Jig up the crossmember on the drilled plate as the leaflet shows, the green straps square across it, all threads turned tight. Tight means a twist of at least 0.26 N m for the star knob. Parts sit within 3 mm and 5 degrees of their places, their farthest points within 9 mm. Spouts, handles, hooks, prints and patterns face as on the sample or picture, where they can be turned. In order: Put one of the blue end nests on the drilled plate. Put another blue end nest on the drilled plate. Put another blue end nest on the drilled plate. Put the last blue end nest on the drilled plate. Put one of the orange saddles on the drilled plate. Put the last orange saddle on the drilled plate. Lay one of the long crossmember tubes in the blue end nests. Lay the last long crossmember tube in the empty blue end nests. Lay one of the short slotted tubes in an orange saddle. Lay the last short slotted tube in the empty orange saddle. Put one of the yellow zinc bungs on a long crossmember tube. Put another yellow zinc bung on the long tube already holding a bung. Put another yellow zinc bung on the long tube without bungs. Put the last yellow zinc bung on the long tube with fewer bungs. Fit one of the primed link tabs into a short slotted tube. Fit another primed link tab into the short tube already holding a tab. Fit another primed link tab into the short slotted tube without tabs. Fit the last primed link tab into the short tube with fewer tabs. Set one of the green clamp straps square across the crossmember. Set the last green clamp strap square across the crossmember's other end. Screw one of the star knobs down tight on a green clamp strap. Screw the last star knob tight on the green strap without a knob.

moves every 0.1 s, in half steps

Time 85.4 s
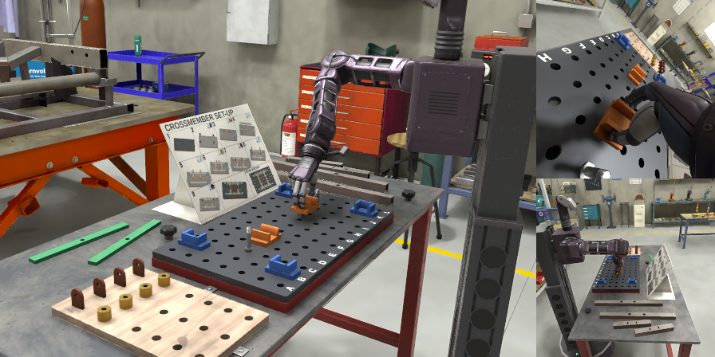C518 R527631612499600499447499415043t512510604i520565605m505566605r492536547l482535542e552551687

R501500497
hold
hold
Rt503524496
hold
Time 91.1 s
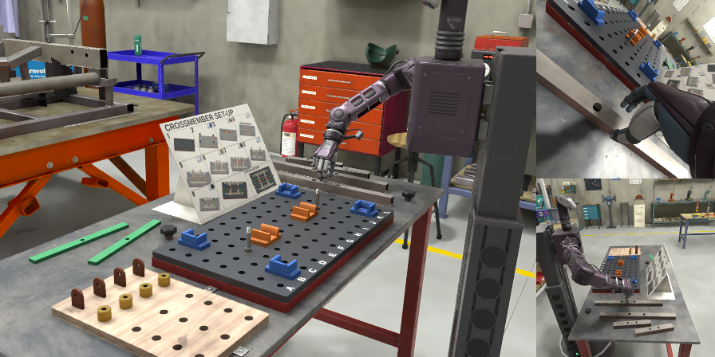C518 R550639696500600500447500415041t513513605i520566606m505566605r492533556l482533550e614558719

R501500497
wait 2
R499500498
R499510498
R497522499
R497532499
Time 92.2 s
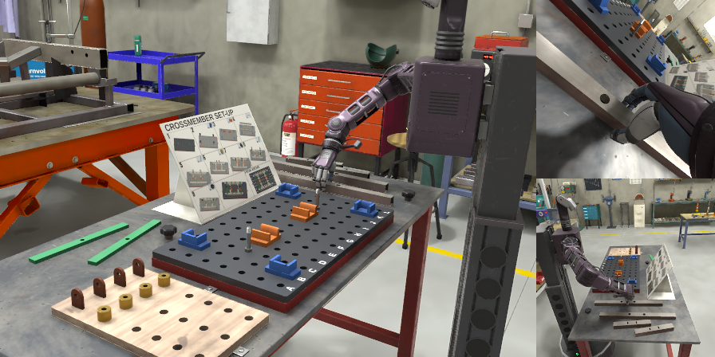C518 R550648696500600500447500415041t513513605i520566606m505566605r492533556l482533550e610561718

R501504497502502499500
hold
Rt500506500i500494500m500495500
hold
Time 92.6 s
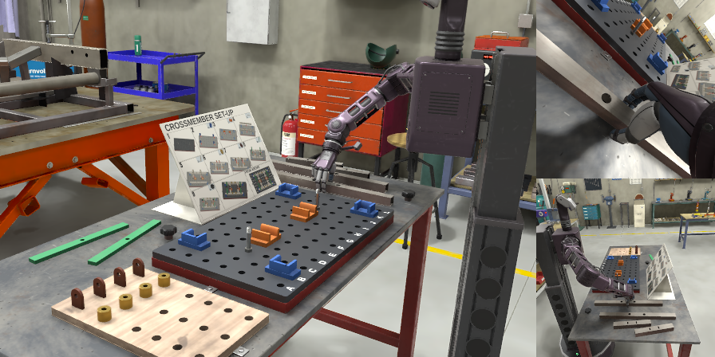C518 R550648696500600500446501416039t513514605i520565606m505565605r492533556l482533550e609561718

Ri500494500m500495500
Rt500506500i500493500m500495500
Rt500505500i500493500m500495500
Rt500501500i500498500m500494500
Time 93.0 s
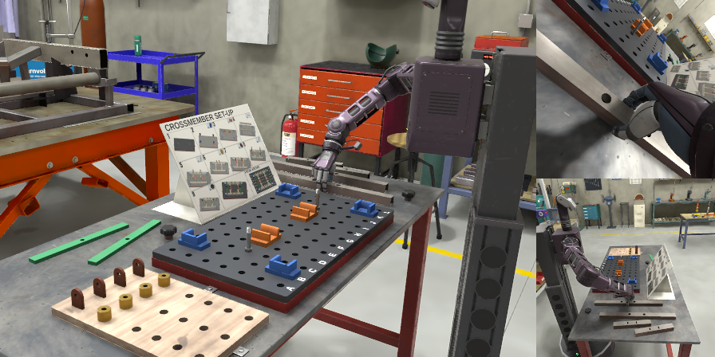C518 R550648696500600500446501416027t513519605i520558606m505558606r492533556l482533550e609561718

Rt500508498i499495499m500497499l500500499
Rt502521494i499490497m499493497r500500498l500500498
Rt503532488i498485495m499488494l501500498
Rt504533487i498483494m499486494r500500497l501500498
Ri498482494m500485494l501500498
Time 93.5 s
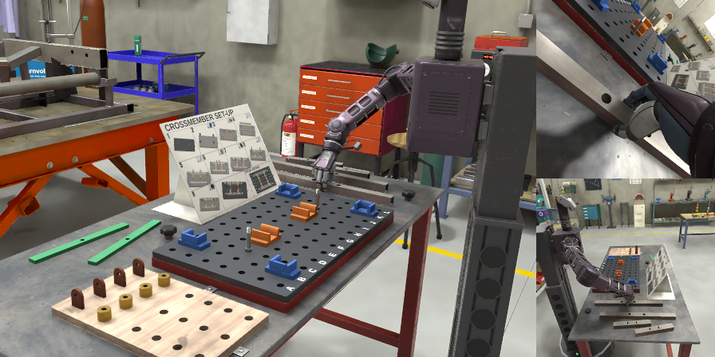C518 R550649696500600500446501416024t513521605i520557606m505557605r492533554l482533548e609561718

R499490498t504532487r500500498
R499482498r500500498l500500498
R501470497t503533486r500500498l500500498
R500464496
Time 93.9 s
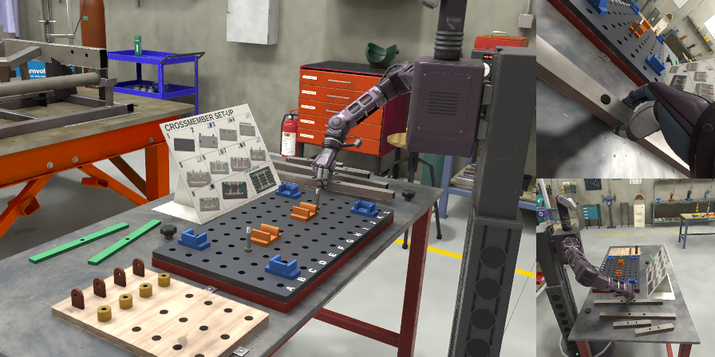C518 R550646696501600500446501416023t512521605i521556606m506557606r492533551l482533546e611560718

R501472497r500500498l500501498
R501480497
hold
Rt506532487m498484493r500501498l500501499
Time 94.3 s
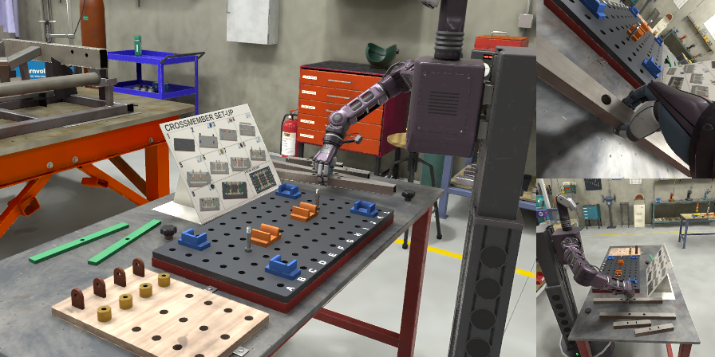C518 R550643696501600500446501416023t512521605i522556606m506557606r492533549l482534544e612559718

hold
R499488498
R499476498
R501462497m499485493r500501499l500500499
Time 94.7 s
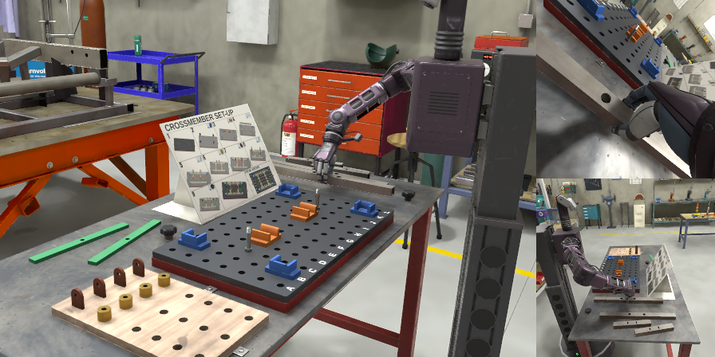C518 R549641696500600500446501416024t514521605i521556606m505557606r492534548l482535543e613559719

R501452494
R501442494e520480502
R500434496500498500500
R498426497t503533486r499501500
